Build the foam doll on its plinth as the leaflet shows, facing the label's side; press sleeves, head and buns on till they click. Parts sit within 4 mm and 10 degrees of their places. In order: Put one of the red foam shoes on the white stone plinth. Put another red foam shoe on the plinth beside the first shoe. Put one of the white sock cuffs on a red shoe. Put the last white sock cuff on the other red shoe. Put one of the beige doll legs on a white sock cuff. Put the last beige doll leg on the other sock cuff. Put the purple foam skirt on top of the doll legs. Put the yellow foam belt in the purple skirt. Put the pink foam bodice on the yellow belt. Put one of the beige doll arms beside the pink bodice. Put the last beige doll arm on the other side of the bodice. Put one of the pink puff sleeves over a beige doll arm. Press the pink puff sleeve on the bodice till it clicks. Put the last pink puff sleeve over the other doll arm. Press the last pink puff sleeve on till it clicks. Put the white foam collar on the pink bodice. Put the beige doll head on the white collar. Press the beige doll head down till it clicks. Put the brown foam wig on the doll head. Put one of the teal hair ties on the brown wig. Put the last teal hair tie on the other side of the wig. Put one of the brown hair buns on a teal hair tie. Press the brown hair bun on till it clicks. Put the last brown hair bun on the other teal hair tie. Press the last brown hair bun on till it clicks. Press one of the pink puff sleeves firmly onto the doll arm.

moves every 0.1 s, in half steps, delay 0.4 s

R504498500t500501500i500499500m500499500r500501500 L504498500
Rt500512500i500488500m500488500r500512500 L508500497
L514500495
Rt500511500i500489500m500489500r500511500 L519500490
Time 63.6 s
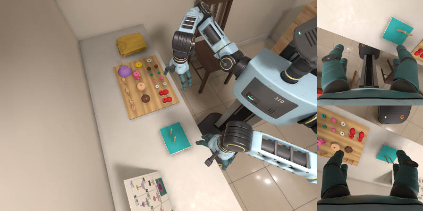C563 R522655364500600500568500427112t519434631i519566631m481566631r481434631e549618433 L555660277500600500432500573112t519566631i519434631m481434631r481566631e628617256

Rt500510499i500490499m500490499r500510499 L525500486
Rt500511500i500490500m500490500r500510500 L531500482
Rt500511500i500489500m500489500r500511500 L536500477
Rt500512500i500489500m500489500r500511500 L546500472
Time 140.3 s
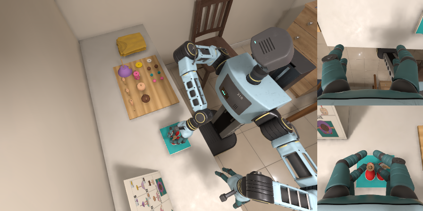C563 R518706303443579477462500592012t519486631i519514631m481515631r481486631e531637386 L574684246500600500460500592112t519566631i519434631m481434631r481566631e644660238

Rm500488495
hold
hold
Rt500493500i500507500m500497496r500501497
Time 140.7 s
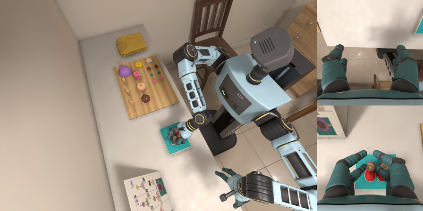C563 R518708303443579476462500592012t519486631i519514631m481515631r481486631e531637385 L574684246500600500460500592112t519566631i519434631m481434631r481566631e644660238

Rm500498496r500500497
Rt500494500m500500497r500499498
Rm500500499r500499499
Rt500499500m500501500r500498500
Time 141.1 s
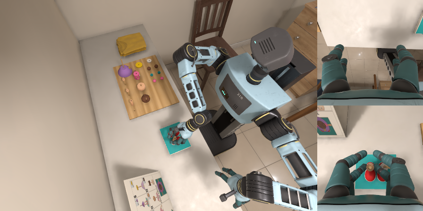C563 R518708303443579476462500592012t519486631i519514631m481514631r481486631e531637385 L574684246500600500460500592112t519566631i519434631m481434631r481566631e644660238

Ri500501500m500502500r500497500
R502488504m500503501r500496501
R500472504m500505502r500496502
R500444504e510474512
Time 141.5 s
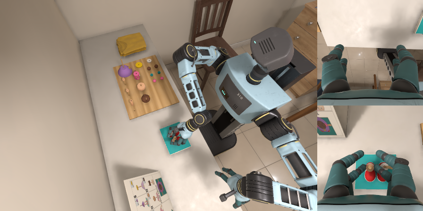C563 R518708303443579476462500592026t519479631i519521631m481516629r481483629e531637385 L574684246500600500460500592112t519566631i519434631m481434631r481566631e644660238

R498414506
R491404528
R476418561
R463446595
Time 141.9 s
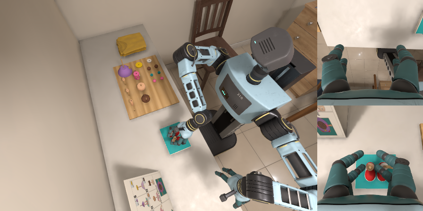C563 R518704303443579476462500592027t519479631i519521631m481520630r481479631e531636386 L574684246500600500460500592112t519566631i519434631m481434631r481566631e644660238

R453474619
R444494626
R436506626
R425514620e487522622
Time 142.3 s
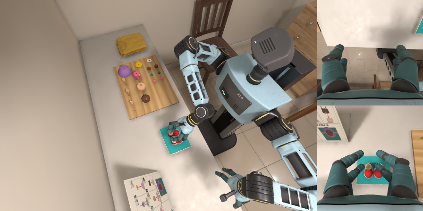C563 R515691310443579476461500592027t519479631i519521631m481521631r481478631e531630396 L574684246500600500460500592112t519566631i519434631m481434631r481566631e644660238

R413520610e491530612
R403526599e495536598
R395530589e494544584
R390532581500502500500e496544570
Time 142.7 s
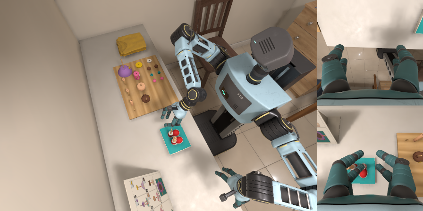C563 R507690327443578475461501592027t519479631i519521631m481521631r481478631e527631417 L574684246500600500460500592112t519566631i519434631m481434631r481566631e644660238

R386534577e496542560
R384534577t500499500
R384534577
R386536575
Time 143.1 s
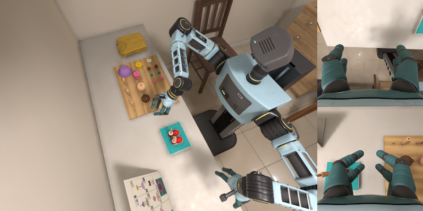C563 R491695342443579476461500592027t519479631i519521631m481521631r481478631e526638432 L574684246500600500460500592112t519566631i519434631m481434631r481566631e644660238

R388538573500502502500
R396542567
R404548563
R420548552
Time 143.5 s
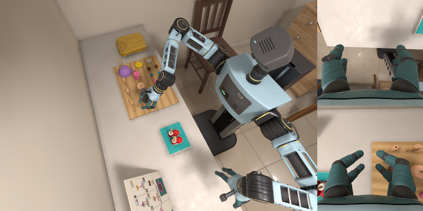C563 R473700354443579476462501592027t519478631i519522631m481521631r481478631e526644440 L574684246500600500460500592112t519566631i519434631m481434631r481566631e644660238

R439542540e490536502
R461530525
R480516513
hold
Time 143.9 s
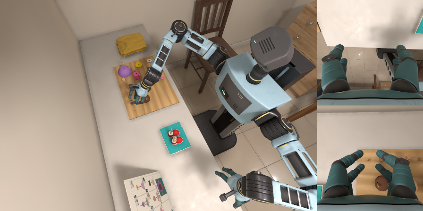C563 R456707364443579477463501593028t519478631i519522631m481521631r481478631e525650443 L574684246500600500460500592112t519566631i519434631m481434631r481566631e644660238

hold
hold
hold
hold
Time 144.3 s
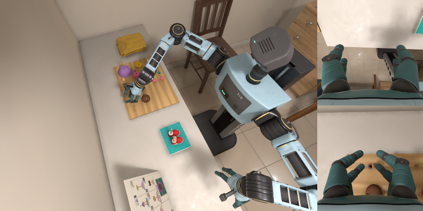C563 R449712368443579477463501593028t519478631i519522631m481521631r481478631e524653443 L574684246500600500460500592112t519566631i519434631m481434631r481566631e644660238

R504500500
R504500498
hold
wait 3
R502498502
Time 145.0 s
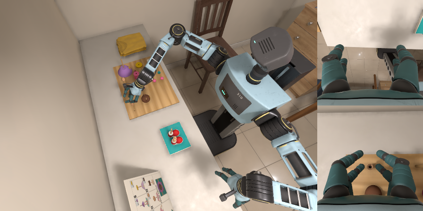C563 R450712368443579477463500593028t519478631i519522631m481521631r481478631e524654443 L574684246500600500460500592112t519566631i519434631m481434631r481566631e644660238

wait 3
R502510502
R502522502502500500500
R502534502
R502538502
R502536502
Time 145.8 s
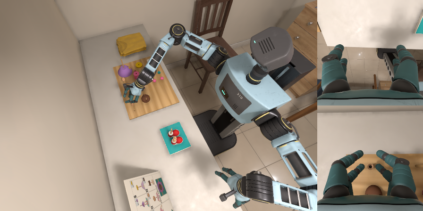C563 R450713368443579477463500593028t519478631i519522631m481521631r481478631e524654443 L574684246500600500460500592112t519566631i519434631m481434631r481566631e644660238

R502530502
R502518502
hold
hold
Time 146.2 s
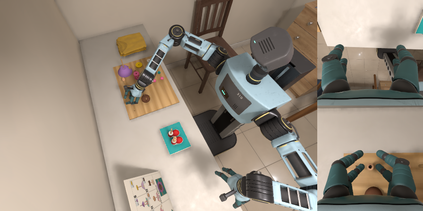C563 R450718368443579477463500593028t519478631i519522631m481521631r481478631e523655442 L574684246500600500460500592112t519566631i519434631m481434631r481566631e644660238

Rt500505500i500494500m500496501r500505500
hold
Rt500505500m500496500r500505500
Rt500501500i500498500r500502500
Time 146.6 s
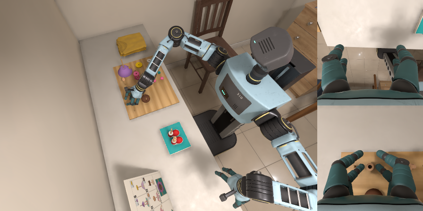C563 R450721368443579477463500593028t519478631i519521631m481521631r481478631e523656442 L574684246500600500460500592112t519566631i519434631m481434631r481566631e644660238

Rt500507498i500491497m500490497r500510497
Rt500503500i500498500m500497500r500503500
Rt500508498i500488496m500489496r500512496
Rt500512495i500481491m500478490r500522490
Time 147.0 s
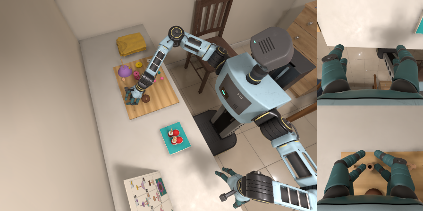C563 R450721368443579477463500593017t519483631i519516631m481517631r481483631e523656442 L574684246500600500460500592112t519566631i519434631m481434631r481566631e644660238

Rt500499501i500503501m500499500r500501500
Rt500495502
hold
Ri500505502
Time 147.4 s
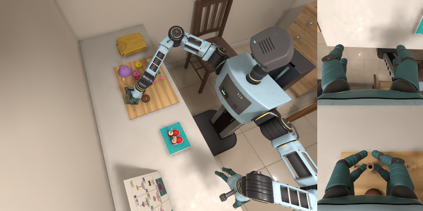C563 R450721368443579477463500593000t519492629i519504627m481514630r481487631e523656442 L574684246500600500460500592112t519566631i519434631m481434631r481566631e644660238

Rm500499500
hold
Rm500498500
Rr500502500
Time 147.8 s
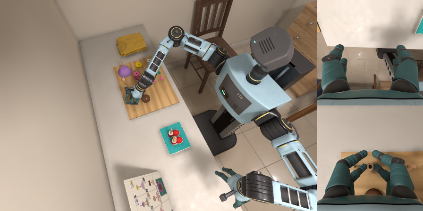C563 R450721368443579477463500593011t519486631i519513631m481515631r481485631e523656442 L574684246500600500460500592112t519566631i519434631m481434631r481566631e644660238

R502490500
R502470500m500497499r500502499
R502440500
R506408500r500503499
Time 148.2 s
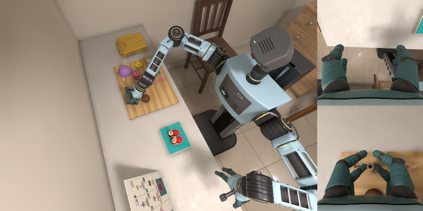C563 R450721368443579477463500593012t519486631i519514631m481515632r481485632e523656442 L574684246500600500460500592112t519566631i519434631m481434631r481566631e644660238

R520390493m500497499r500503499
R545386481e516458506
R571400466e516456502
R597422453m500496499r500504499e514458498
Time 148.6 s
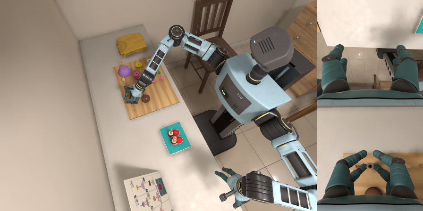C563 R450713368443579477463500593012t519486631i519514631m481515632r481485631e524654443 L574684246500600500460500592112t519566631i519434631m481434631r481566631e644660238

R616444443e510462490
R626458440m500496498e506464484
R630464438e505460474
R632464436
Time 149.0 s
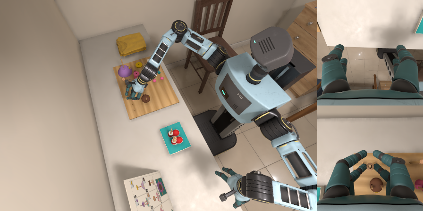C563 R459697364442578477463500593012t519486631i519514631m481515632r481485631e527648444 L574684246500600500460500592112t519566631i519434631m481434631r481566631e644660238

R632466436r500504498
R632468436500498498500r500505498
R628470432m500496499
R622476425e504450422
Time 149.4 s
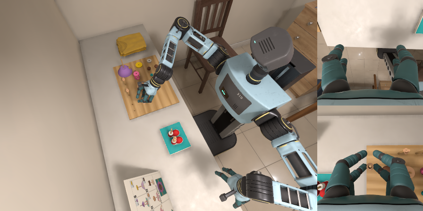C563 R479690354442578477463500593012t519486631i519514631m481514631r481485631e528642441 L574684246500600500460500592112t519566631i519434631m481434631r481566631e644660238

R612482415e507450404
R601488405
R585496398
R571502394
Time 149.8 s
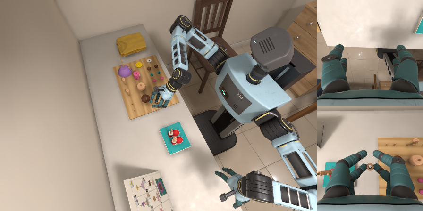C563 R498685343442578477462500593012t519486631i519514631m481515631r481486631e528635432 L574684246500600500460500592112t519566631i519434631m481434631r481566631e644660238

R557506404
R542508423r500505499
R527506449
R515504472m500495499
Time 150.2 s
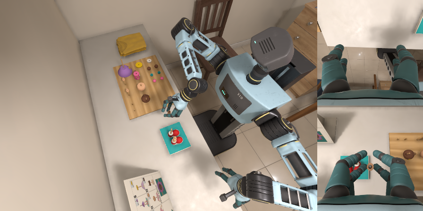C563 R513684327443579477462499593012t519486631i519514631m481514631r481486631e529628414 L574684246500600500460500592112t519566631i519434631m481434631r481566631e644660238

hold
hold
hold
Rm500495498r500505498
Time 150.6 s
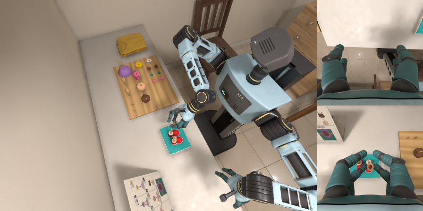C563 R518685316443579477462499593012t519486631i519514631m481515631r481486631e531628402 L574684246500600500460500592112t519566631i519434631m481434631r481566631e643660238

hold
hold
R500498504
R500498506
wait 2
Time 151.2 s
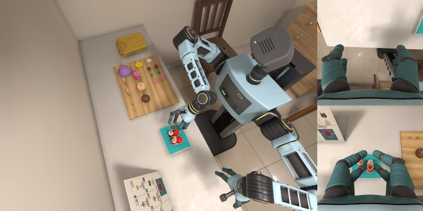C563 R518685316443579477462500592012t519486631i519514631m481514631r481486631e531628402 L574684246500600500460500592112t519566631i519434631m481434631r481566631e644660238

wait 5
R492502498
R482504493r500505498
R476508491
R476508491
